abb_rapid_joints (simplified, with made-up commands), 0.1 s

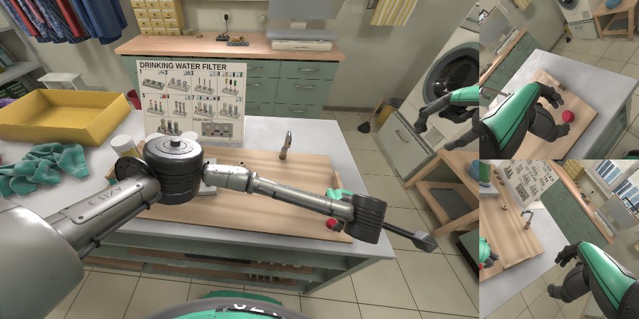R joints 84 89 -71 107 102 -63 -14, 458 -376 1131, 2 1 -100, 86 50 2, 44, tips 15 17 124, 24 76 125, 7 76 126, -10 40 66, -21 39 60. L joints 71 -9 -99 88 32 -79 85, 351 -226 908, 0 0 -100, -94 34 0, 38, tips 15 -21 124, 24 -73 125, 6 -74 125, -10 -40 65, -22 -39 59. Torso joints 335. Base. Head 7 45. Camera 99 10 1392, 67 9 -74, 12 -99 -1
T_ROB_R: MoveAbsJ [84.2,89.2,-70.9,106.5,101.6,-63.1,-14.1], v10, fine, tool0;
T_ROB_R: g_MoveTo 44.4;
T_ROB_R: Set_thumb [14.9,16.8,124.2];
T_ROB_R: Set_index [23.7,76.1,125.1];
T_ROB_R: Set_middle [6.5,76.3,125.6];
T_ROB_R: Set_ring [-9.9,40.2,65.9];
T_ROB_R: Set_little [-21.1,39.4,59.5];
T_ROB_L: MoveAbsJ [71.0,-8.7,-99.4,88.1,31.5,-79.0,85.5], v10, fine, tool0;
T_ROB_L: g_MoveTo 37.6;
T_ROB_L: Set_thumb [15.1,-20.7,124.1];
T_ROB_L: Set_index [23.6,-73.0,125.5];
T_ROB_L: Set_middle [6.1,-73.7,125.1];
T_ROB_L: Set_ring [-10.0,-39.7,65.5];
T_ROB_L: Set_little [-21.5,-38.9,59.1];
Set_torso [335.4];
Set_base [0.0,0.0,0.0];
Set_head [7.1,44.9];

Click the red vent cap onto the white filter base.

T_ROB_R: MoveAbsJ [84.1,89.2,-71.0,106.6,101.5,-63.0,-14.1], v10, fine, tool0;
T_ROB_R: g_MoveTo 44.6;
T_ROB_R: Set_thumb [15.2,16.3,123.8];
T_ROB_R: Set_middle [6.5,76.2,125.6];
T_ROB_R: Set_ring [-10.0,40.3,65.9];
T_ROB_R: Set_little [-21.6,38.6,59.6];
T_ROB_L: MoveAbsJ [66.6,-8.4,-98.2,86.4,27.4,-78.6,84.1], v200, fine, tool0;
T_ROB_L: g_MoveTo 37.5;
T_ROB_L: Set_thumb [15.2,-20.6,124.1];
T_ROB_L: Set_index [23.6,-72.5,125.4];
T_ROB_L: Set_middle [6.6,-73.0,125.1];
T_ROB_L: Set_ring [-10.1,-39.7,65.5];
T_ROB_L: Set_little [-21.0,-38.8,58.9];
Set_base [0.0,0.1,0.0];
